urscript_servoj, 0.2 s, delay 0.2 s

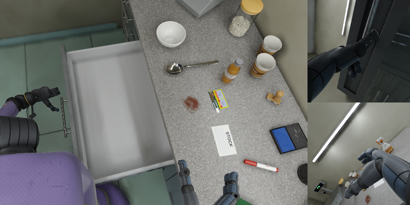R joints 103 17 -71 118 -149 79 -13, 463 78 1378, 39 91 -9, 90 -40 -15, 83, tips 17 -11 104, 26 92 107, 7 92 107. L joints -37 13 56 51 -23 72 22, 34 627 780, 64 52 -57, -72 14 -68, 0, tips 98 -41 46, 26 -23 78, 7 -23 78. Torso joints 403. Camera 318 51 1837, 14 38 -91, 98 -19 7
servoj([1.7907, 0.2937, -1.2374, 2.0616, -2.5942, 1.3716, -0.2302]) # right
rq_move(0) # right
set_thumb([0.017, -0.011, 0.104]) # right
set_index([0.026, 0.092, 0.107]) # right
set_middle([0.007, 0.092, 0.107]) # right
servoj([-0.6436, 0.2295, 0.9853, 0.8901, -0.4017, 1.2585, 0.3756]) # left
rq_move(255) # left
set_thumb([0.098, -0.041, 0.046]) # left
set_index([0.026, -0.023, 0.078]) # left
set_middle([0.007, -0.023, 0.078]) # left
set_torso([0.403])

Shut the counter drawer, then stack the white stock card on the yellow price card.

servoj([-0.6172, 0.2174, 0.9547, 0.9866, -0.4249, 1.1505, 0.3691]) # left
set_thumb([0.097, -0.041, 0.046]) # left
set_middle([0.007, -0.022, 0.077]) # left
